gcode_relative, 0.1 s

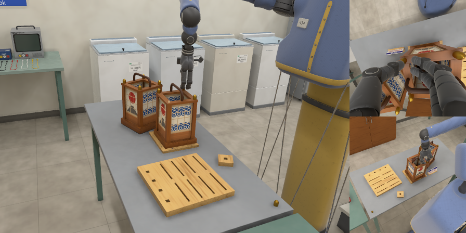R 588 -371 1100, -7 -21 -98, 32 92 -22, 15, tips 0 -20 176, 15 18 178, -15 18 178. Base. Camera 1362 958 1620, -43 -80 -42, -89 46 4

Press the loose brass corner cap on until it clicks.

G91 G1 X-0.3 Y0.6 Z-1.5 A0.0 B0.0 C0.0 S15.8
